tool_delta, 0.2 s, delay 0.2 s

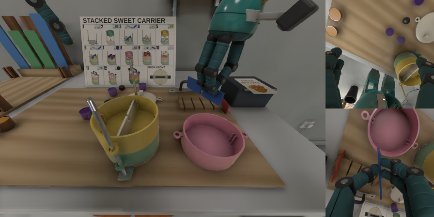R 110 105 221, -7 100 -2, -86 -7 -51, 0, tips 0 -8 145, 12 8 146, -12 8 146. L -248 15 208, 0 100 0, 89 0 45, 126, tips 0 75 145, 12 -74 146, -12 -74 147. Base. Head 0 37. Camera 232, 0 60 80, 100 0 0

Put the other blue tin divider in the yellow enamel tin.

R501589473499505440500t500512494i500490496m500489495 L500500500t500500500i500500500m500500500 B500500500
